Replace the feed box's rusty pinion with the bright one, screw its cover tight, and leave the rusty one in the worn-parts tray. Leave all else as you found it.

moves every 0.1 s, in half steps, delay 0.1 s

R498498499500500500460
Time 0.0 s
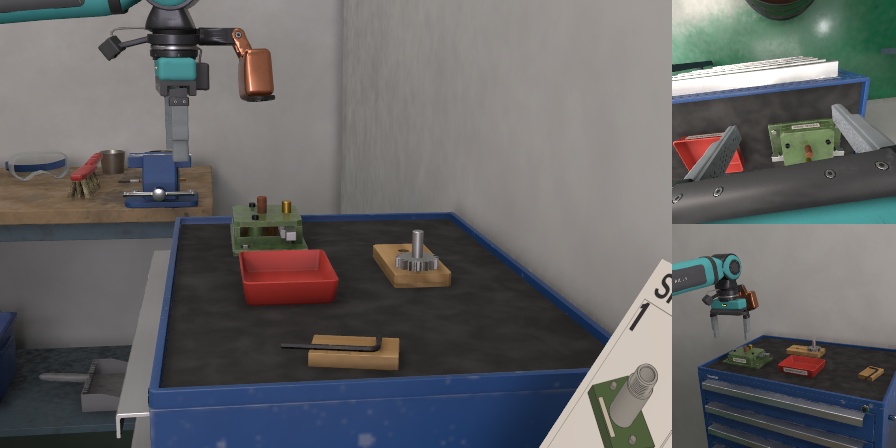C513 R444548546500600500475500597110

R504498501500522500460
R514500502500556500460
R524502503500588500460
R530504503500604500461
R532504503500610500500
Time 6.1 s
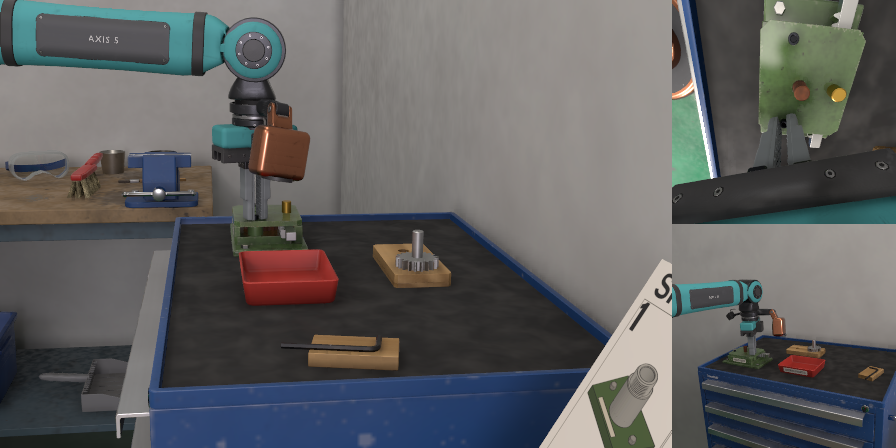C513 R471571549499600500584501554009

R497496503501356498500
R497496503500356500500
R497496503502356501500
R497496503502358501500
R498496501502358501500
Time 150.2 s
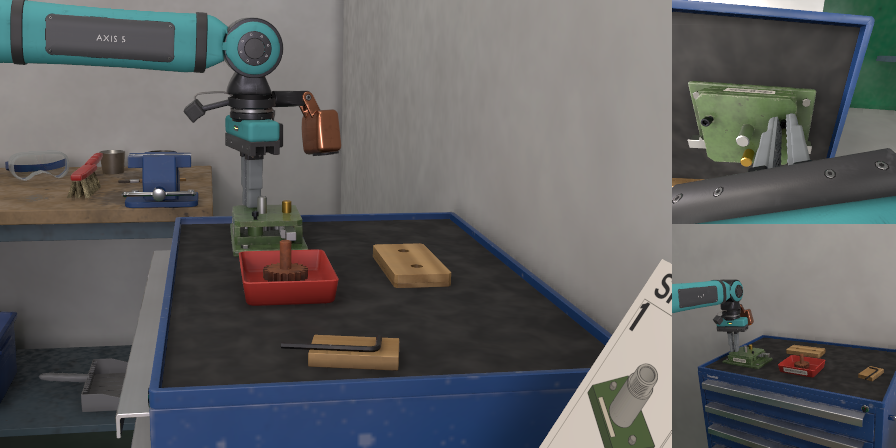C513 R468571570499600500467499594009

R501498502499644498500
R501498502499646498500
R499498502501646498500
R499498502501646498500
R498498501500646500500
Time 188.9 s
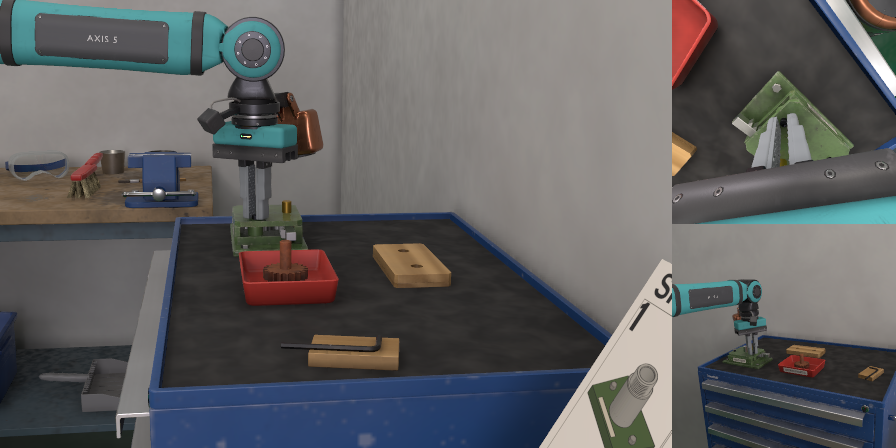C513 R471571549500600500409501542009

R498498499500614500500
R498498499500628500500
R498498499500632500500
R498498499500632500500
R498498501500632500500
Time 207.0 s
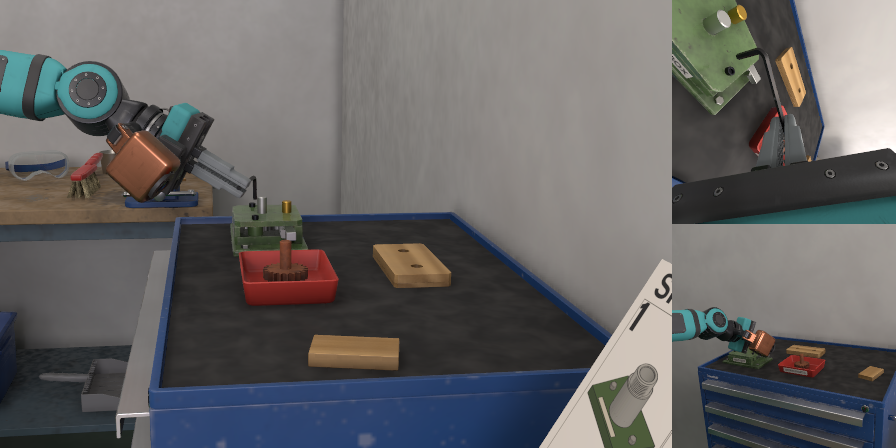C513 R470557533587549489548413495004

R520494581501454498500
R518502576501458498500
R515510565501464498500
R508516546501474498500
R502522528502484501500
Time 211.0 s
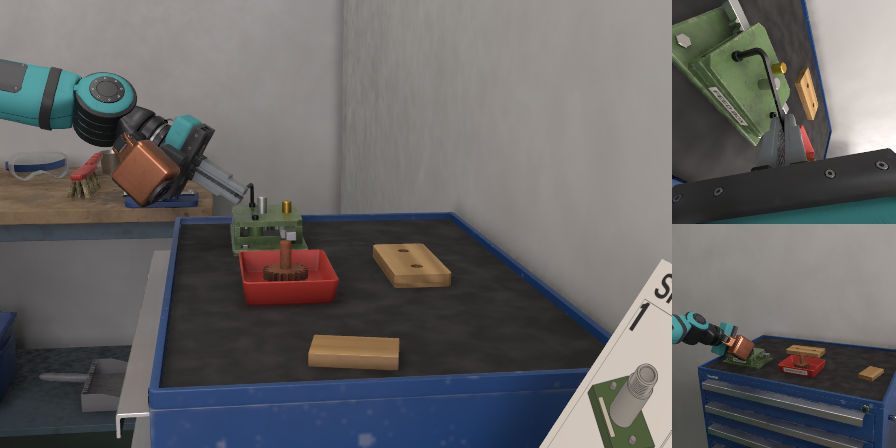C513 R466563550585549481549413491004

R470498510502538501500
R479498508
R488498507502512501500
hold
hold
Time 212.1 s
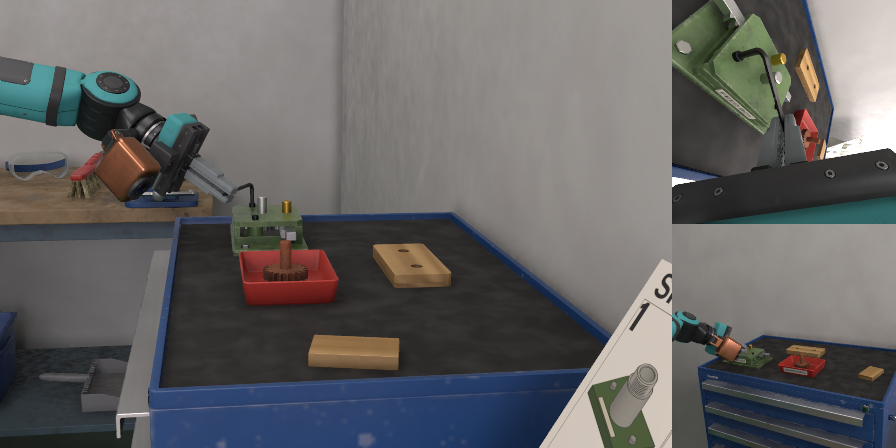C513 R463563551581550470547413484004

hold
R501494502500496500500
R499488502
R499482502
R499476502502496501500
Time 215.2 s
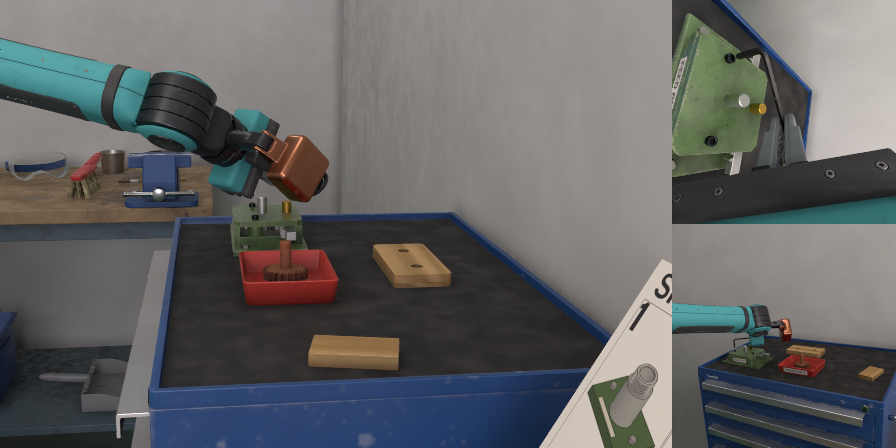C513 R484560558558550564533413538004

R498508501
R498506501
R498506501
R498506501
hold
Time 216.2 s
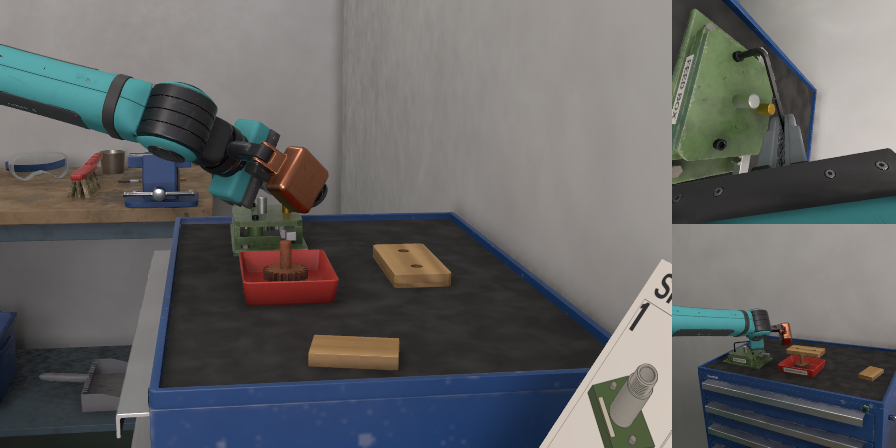C513 R484564558560550562535414537004

R476498481500542500500
R474498482500542500500
R473500484499542502500
R469498485499542502500
R467500486501540502500
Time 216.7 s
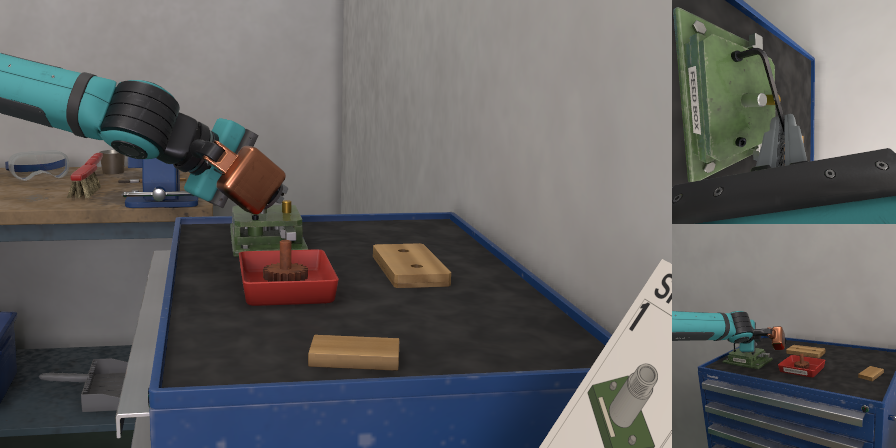C513 R480564554576550541543413525004

R466498488501540502500
R465498490501538502500
R467498493501536502500
R468498495501534502500
R468498497501530502500
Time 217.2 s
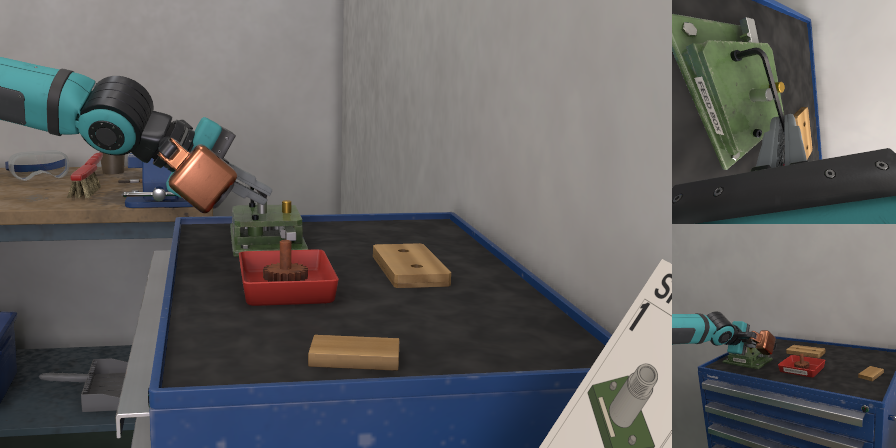C513 R475564551585550517548413512004

R469498499501528502500
R468498501504528501500
R468498503504530501500
R465498505501534502500
R465498505501536502500
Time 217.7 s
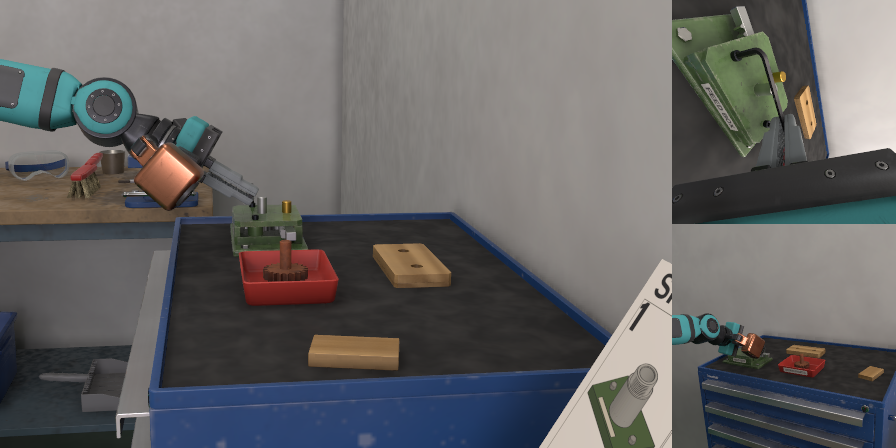C513 R470564550587549497549413501004

R469498506502532501500
R477498506
R484498506504508501500
hold
hold
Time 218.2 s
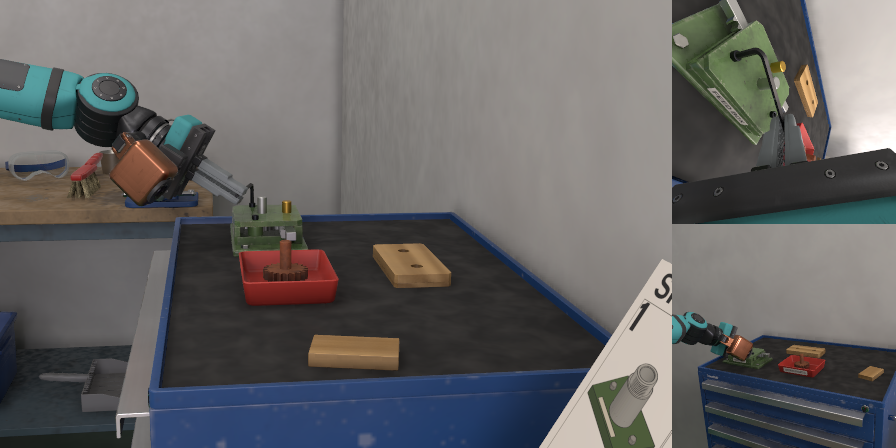C513 R466563550585549480548413491004

hold
R499500504501488502500
R507500504501476502500
R513500504502468501500
R520500504500466500500
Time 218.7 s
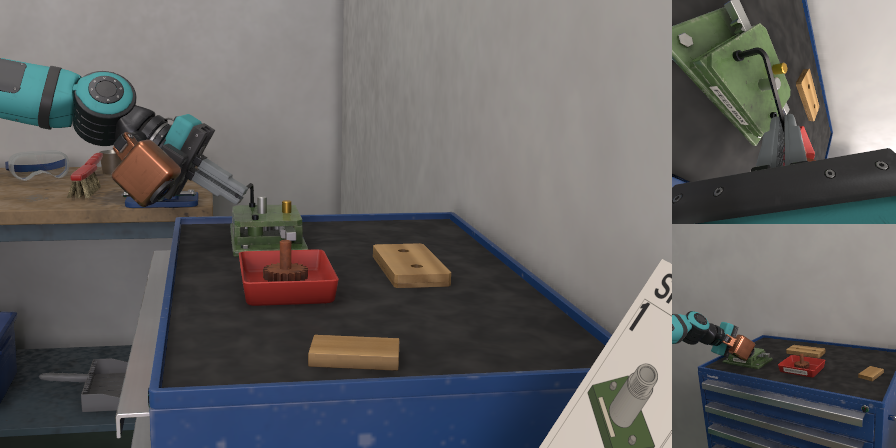C513 R467563550585550487550414494004

R516498502500476500500
hold
R501494502
R499488502
R499482504
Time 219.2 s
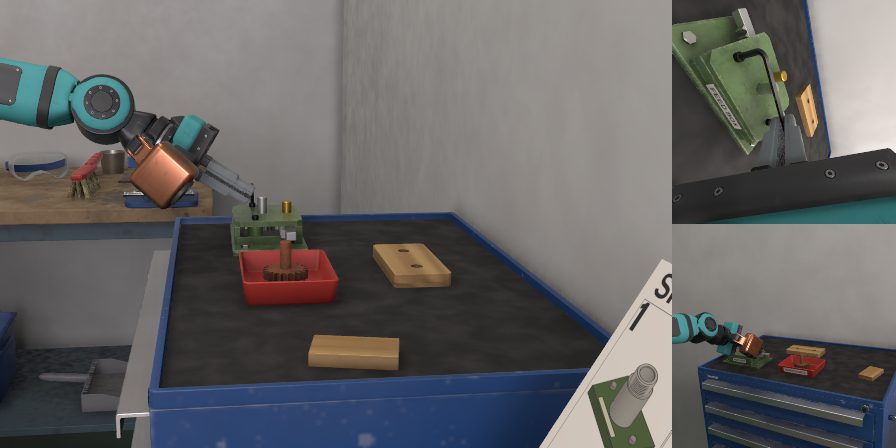C513 R469563550586550498550414500004

R498476499
R501474484502508509500
R504472457501520519500
R510478422505540535500
R514484392508554546500
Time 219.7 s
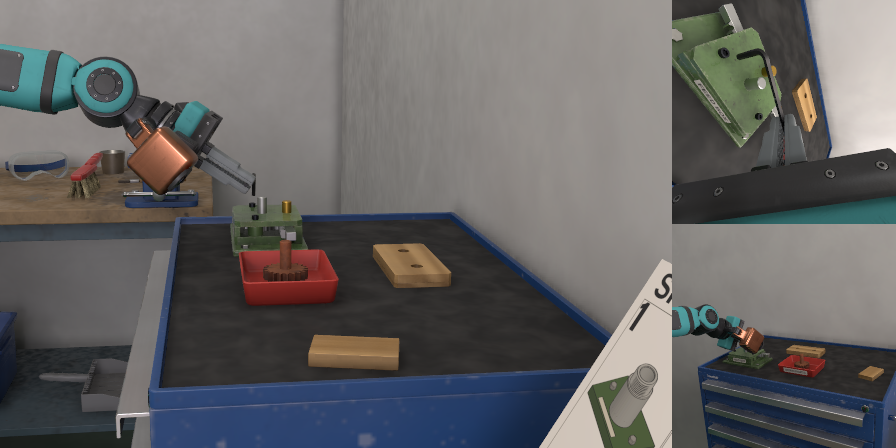C513 R470559547583556494555417497004

R514490371512564553500
R516494359518566555500
R516498357521564552500
R517502355524560548500
R518504357527558543500
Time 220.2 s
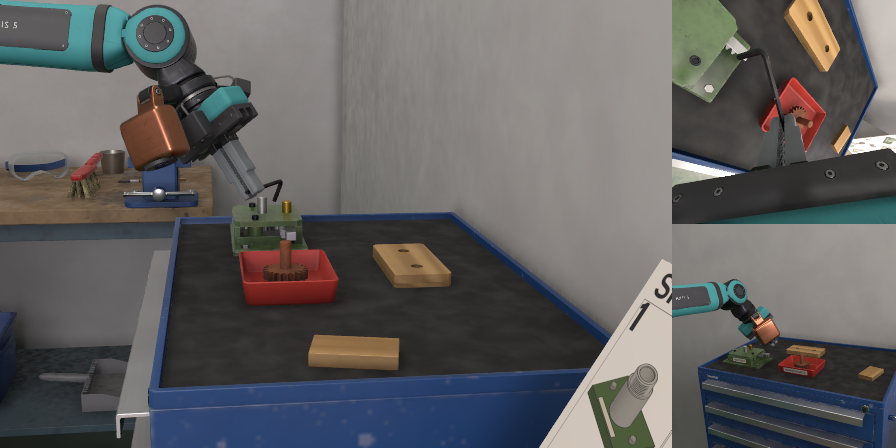C513 R474558521550582473572443461004

R519504360530558542500
R519502362533558539500
R520502364536558535500
R520502366539558532500
R521500369542558529500
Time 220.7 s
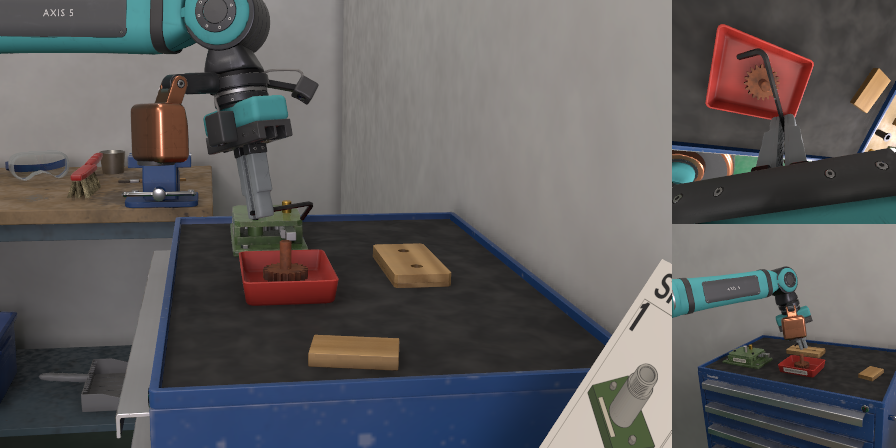C513 R478559493515597480560475424004

R525500370545556525500
R526500372546556521500
R527506377548556516500
R526514381546554513500
R525526393543550508500
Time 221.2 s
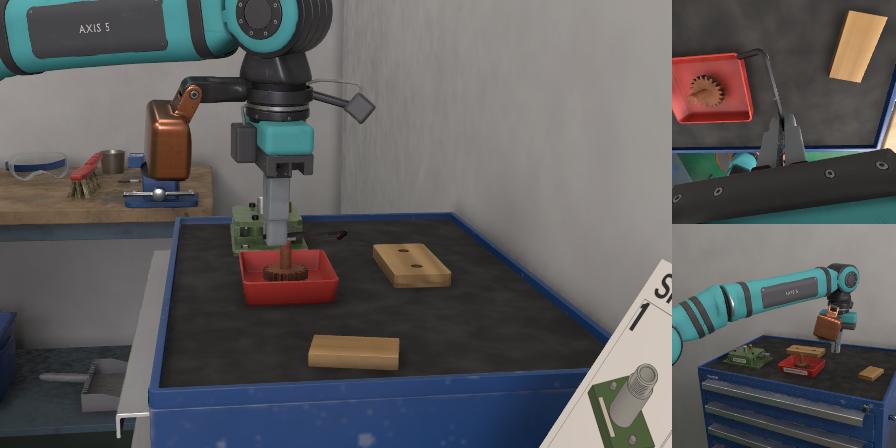C513 R484560466497599510526510404004

R523536405540544505500
R521542421535538502500
R517542434529532500500
R512544449521524500500
R508542465515518498500
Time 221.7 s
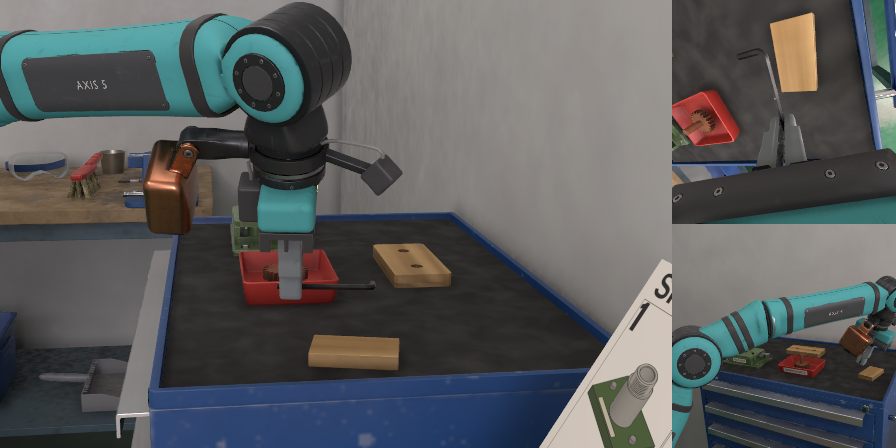C513 R489568448500593536497536407004

R504538480
R500532492
R499520498
hold
R498500501
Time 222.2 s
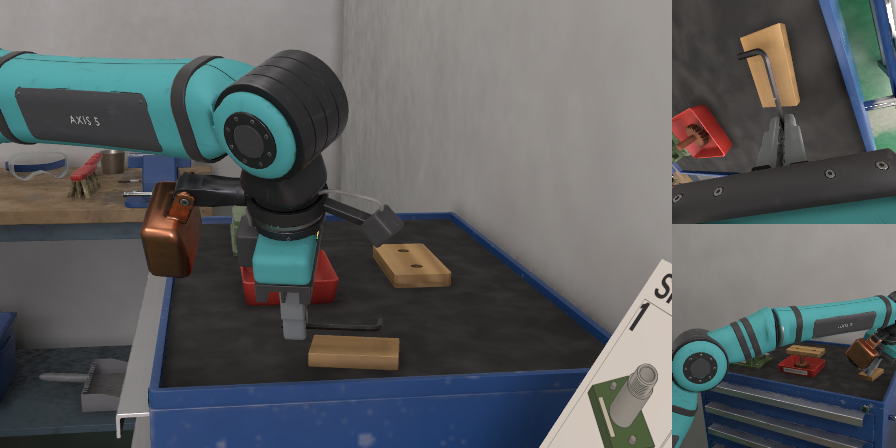C513 R490575445503591541492541409004

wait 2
R498508501
R498520501
R498524501
R498520501500500500500
R498510501
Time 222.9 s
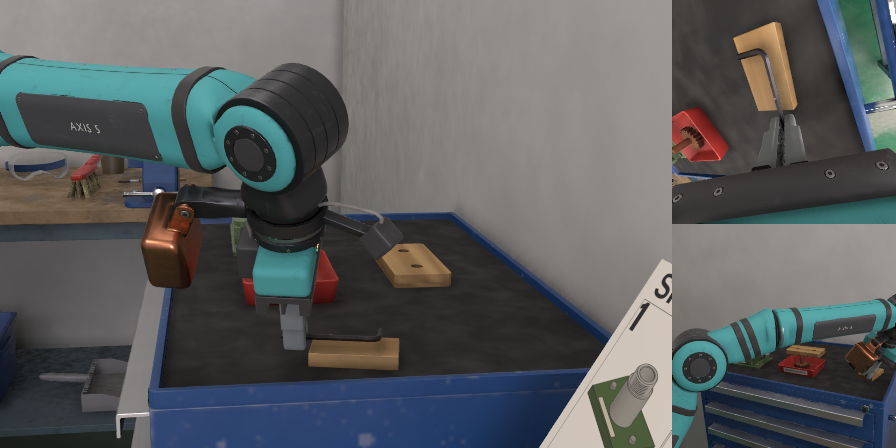C513 R490578445503591541492541409004

R497504503500500500510
hold
hold
hold
hold
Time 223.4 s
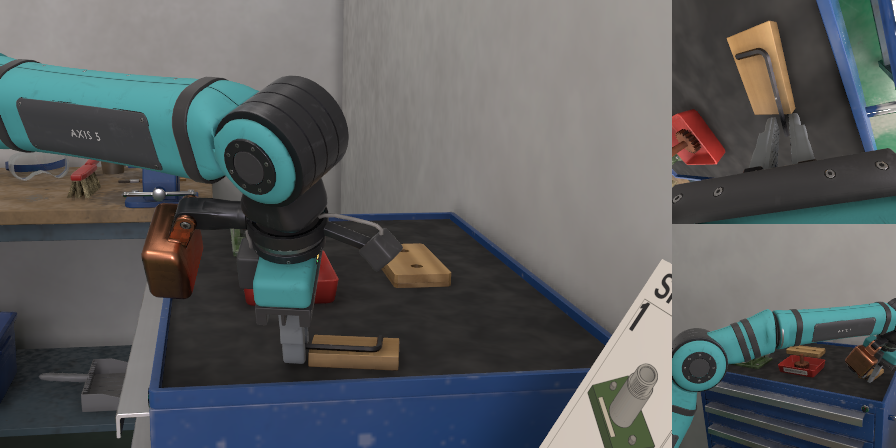C513 R490580445503591541492541409014

hold
R496472491
R495448482499496498540
R485424481492478485540
R474416490484456470540
R463418506476436460540
R456424515471424454540
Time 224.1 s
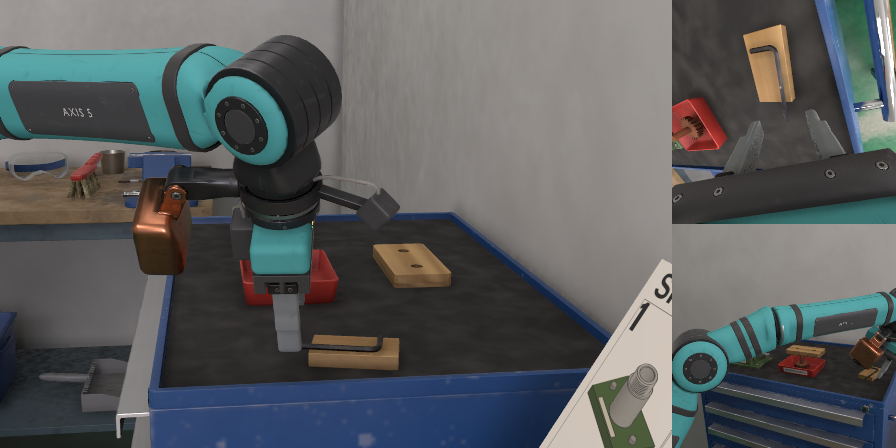C513 R489570442505592538503538408060

R457432519467420455530
R457434521463418456500
R457436521460418459500
R457436521459418463500
R459438519459424469500
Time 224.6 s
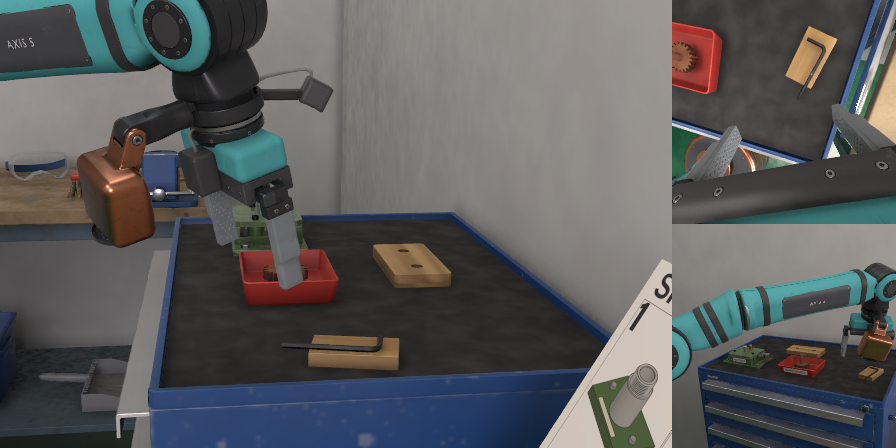C513 R480556445518596523561507421110

R462442518460430474500
R466450515464440479500
R471458513470450483500
R481474507481468488500
hold
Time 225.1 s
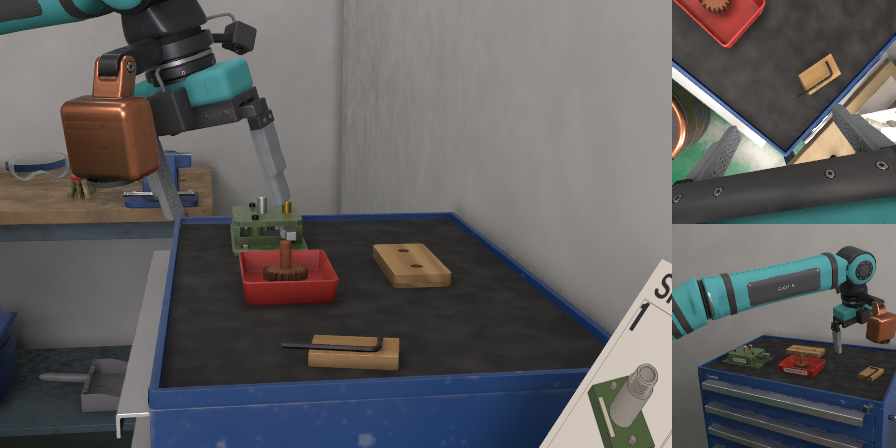C513 R473546449528596509590477462110

R495492503
R498496501
hold
hold
hold
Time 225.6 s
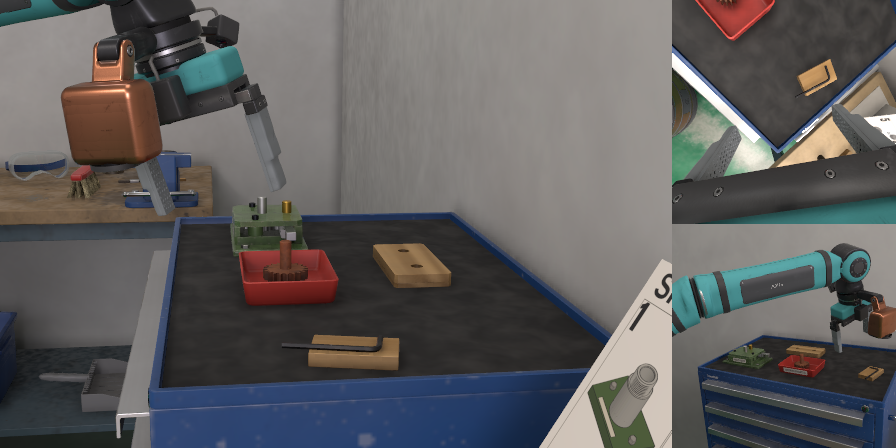C513 R472544449530595506591473469110

hold
hold
hold
hold
hold
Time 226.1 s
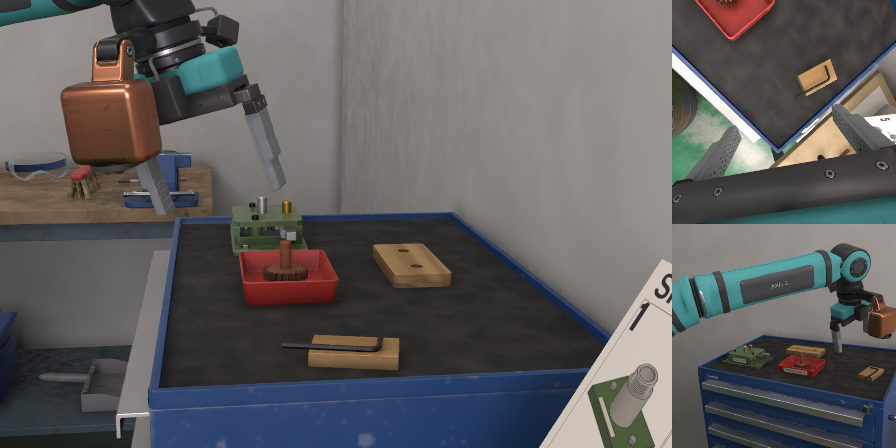C513 R472544449530595506591473469110

done
